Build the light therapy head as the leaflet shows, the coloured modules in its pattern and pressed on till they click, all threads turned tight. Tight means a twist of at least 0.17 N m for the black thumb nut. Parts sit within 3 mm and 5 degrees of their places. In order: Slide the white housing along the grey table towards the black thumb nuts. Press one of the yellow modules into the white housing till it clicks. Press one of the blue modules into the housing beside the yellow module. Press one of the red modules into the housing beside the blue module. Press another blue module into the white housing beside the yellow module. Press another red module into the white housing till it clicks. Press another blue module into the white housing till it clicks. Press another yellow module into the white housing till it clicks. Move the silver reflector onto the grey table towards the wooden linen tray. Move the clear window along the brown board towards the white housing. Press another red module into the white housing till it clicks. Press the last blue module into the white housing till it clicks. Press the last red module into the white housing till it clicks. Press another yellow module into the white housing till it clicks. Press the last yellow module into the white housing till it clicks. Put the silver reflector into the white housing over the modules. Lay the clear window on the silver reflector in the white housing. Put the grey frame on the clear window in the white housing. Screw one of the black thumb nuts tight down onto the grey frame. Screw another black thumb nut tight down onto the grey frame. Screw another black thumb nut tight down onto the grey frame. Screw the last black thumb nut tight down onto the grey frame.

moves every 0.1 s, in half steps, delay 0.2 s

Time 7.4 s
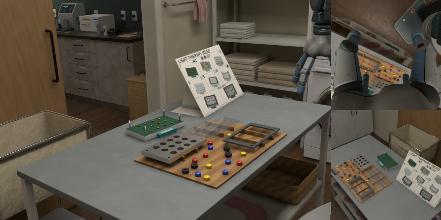C518 R618589558500600500417500444160t500407658i593500658m500593658r407500658e627542489

hold
R500494500
R500480500e500482500
R500464500e500464500
R500452500e500454500
R500452500e500456502
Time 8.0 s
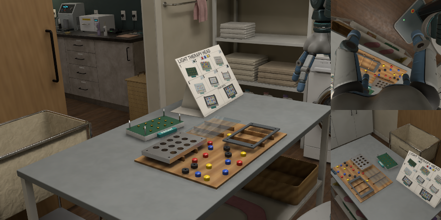C518 R618585558500600500417500444160t500407658i593500658m500593658r407500658e627541489

R500458500e500458500
R500470500e500460498
hold
hold
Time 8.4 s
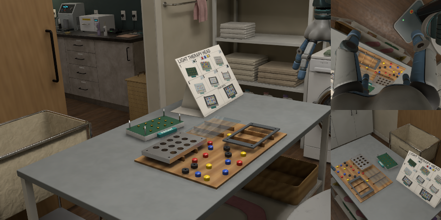C518 R618576558500600500417500444160t500407658i593500658m500593658r407500658e627532489

hold
hold
hold
hold
R496500499500502500500
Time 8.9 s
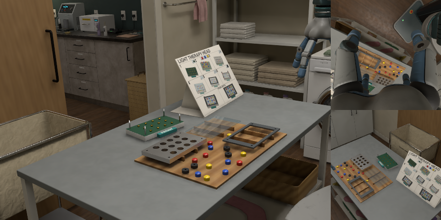C518 R618575558500600500417500444160t500407658i593500658m500593658r407500658e627529489

R484500497500506500500
R462500495500512500500
R439498491500520500500
R419498486500528500500
R404500479500534500500
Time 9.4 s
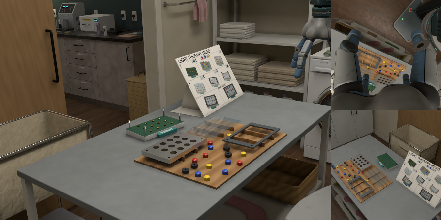C518 R614575557500600500414500448160t500407658i593500658m500593658r407500658e626529489

R392500469500538500500
R387500460500540502500
R387500452500542502500
R394500445498542502500
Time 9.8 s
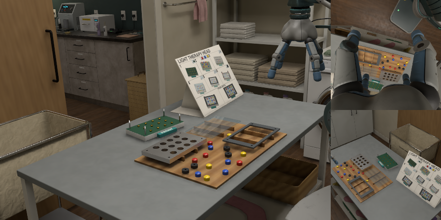C518 R595575553501600501405501470160t500407658i593500658m500593658r407500658e620529488

R402502442498540502500
R417502443500536502500
R432500450500530500500
R448500459498524500500
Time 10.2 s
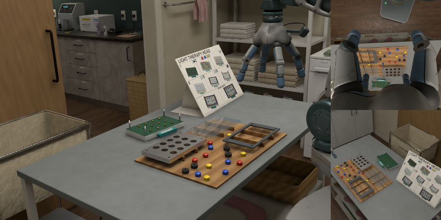C518 R572575542500600500400500500160t500407658i593500658m500593658r407500658e613530486

R466500472498516502500
R483500483500508502500
hold
hold
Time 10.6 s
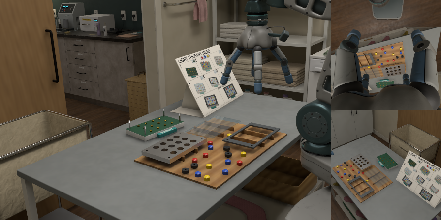C518 R561576533501600500402501519160t500407658i593500658m500593658r407500658e609531484

hold
hold
hold
B500500497
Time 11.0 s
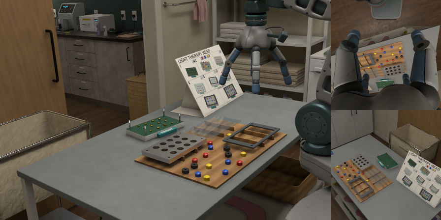C518 R560576533500600501402500519160t500407658i593500658m500593658r407500658e609531483

B500500492
B500500491
B503500495
B515500500
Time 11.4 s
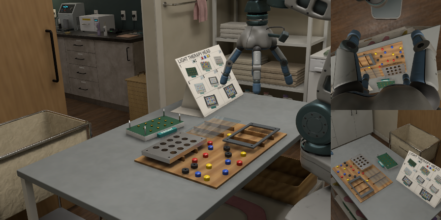C518 R561576533500600500402500521160t500407658i593500658m500593658r407500658e609531483

B531500501
R497504508498500500500 B543500501
B548500501
B545500501
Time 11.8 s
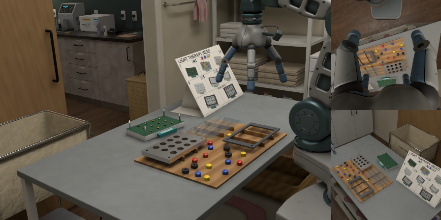C518 R557575541500600501402500521160t500407658i593500658m500593658r407500658e606531489

B536500500
B521500500
B509500505
R503496494 B506500518
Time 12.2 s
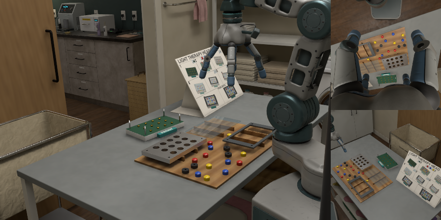C518 R547576557500600500402500521160t500407658i593500658m500593658r407500658e596531505

R498498498 B511500536
B517501551
B520501561
R498500498 B521501563
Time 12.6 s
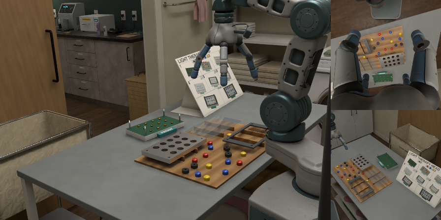C518 R538575555500600500401500514160t500407658i593500658m500593658r407500658e591531508

B520501558
B517501549
B511501534
R504500501 B505500516
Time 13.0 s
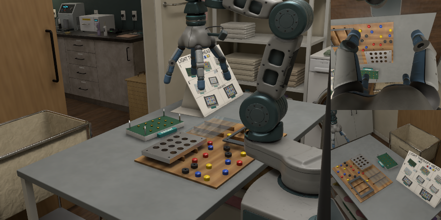C518 R517576548500600500400500495160t500407658i593500658m500593658r407500658e578531512

hold
hold
R500500502
hold
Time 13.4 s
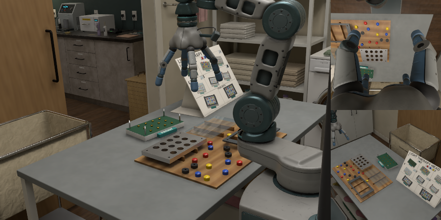C518 R513576546500600500400500491160t500407658i593500658m500593658r407500658e573531513

hold
hold
hold
R488512524500508500500t500509500i491500500m500491500r509500500
R473526552500516500500t500512500i488500500m500488500r512500500
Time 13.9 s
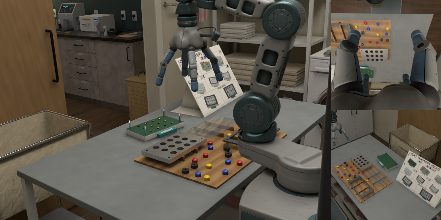C518 R513576546500600500400500491160t500407658i593500658m500593658r407500658e574531513

R458542580500520500500t500511500i489500500m500489500r511500500
R451552597500520500500t500511499i490500499m500490499r510500499
R447560605504520503500t500511500i489500500m500489500r511500500
R445564606507520507500t500511500i489500500m500489500r511500500
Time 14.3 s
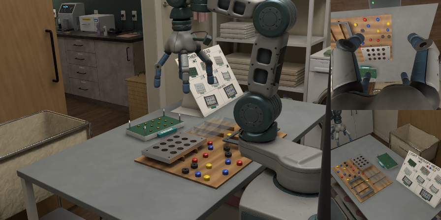C518 R508581556500600500400500500145t500418658i582500658m500582658r418500658e567529517

R448566603508520510500t500512500i489500500m500489500r511500500
R448568601510520512500t500511500i489500500m500489500r511500500
R448572599512520512500t500511500i489500500m500489500r511500500
R450574599512520512500t500512500i489500500m500489500r511500500
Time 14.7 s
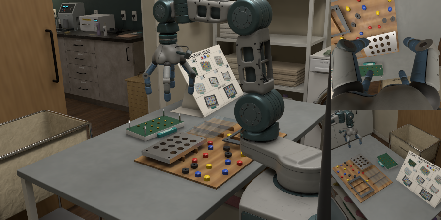C518 R497594578498600502401498515118t500433658i570500658m500570658r430500658e553530529

R451578597512520512500t500512500i489500500m500489500r511500500
R451580595512520512500t500512500i488500500m500488500r512500500
R449582593512520514500t500512500i488500500m500488500r512500500
R452580589512520514500t500512500i488500500m500488500r512500500
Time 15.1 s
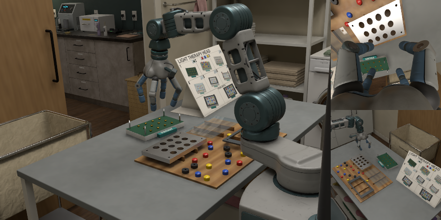C518 R486609598491599509405489528090t500448658i557500658m500557658r443500658e542535542

R458574580512520514500t500513500i487500500m500487500r513500500
R464564567510520514500t500506500i487500500m500487500r513500500
R471548550507512509500t500505500i493500500m500493500r506500500
R480534535i494500500m500494500r506500500
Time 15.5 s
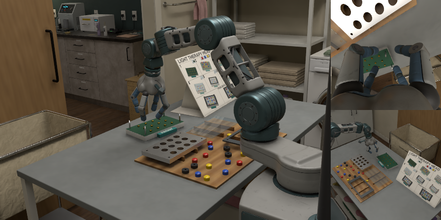C518 R477626617485597518411479541060t500463658i542500658m500542658r458500658e533544554

R489518518t500504499i495500498m500495498r505500498
Rt500509497i488500496m500488496r513500496
Rt500501500i498500500m500498500r502500500
Rt500497501
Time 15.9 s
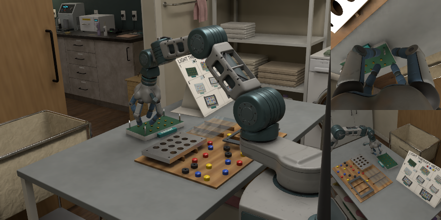C518 R472634625483596521414475545046t500468658i533500658m500533658r467500658e529551559

Ri504500502m500504502
R500508502t500502500i498500500m500498500r502500500
R500522502t500510497i487500495m500487495r514500495
R500536502t500505500i495500500m500495500r505500500
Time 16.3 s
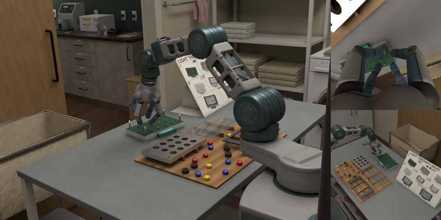C518 R472634625483596521414474545042t500469657i530500657m500530657r470500657e529550559

R500542502502500500500t500503501i498500501m500498501r502500501
R500540500t500508501i493500502m500493502r507500502
R500530500t500502499i497500499m500497499r503500499
R500518500t500510495i485500493m500485493r515500493
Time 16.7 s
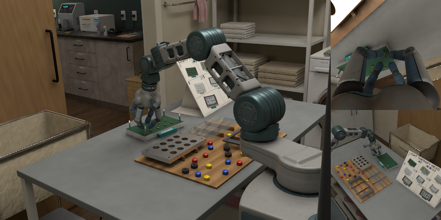C518 R472640626483596522414474545030t500475657i524500656m500524656r476500656e528553560

Rt500504501i496500501m500496501r504500501
Rt500501502i500500502m500500502r500500502
Rt500500503i502500504m500502504r498500504
Rt500504500i498500501m500498501r502500501
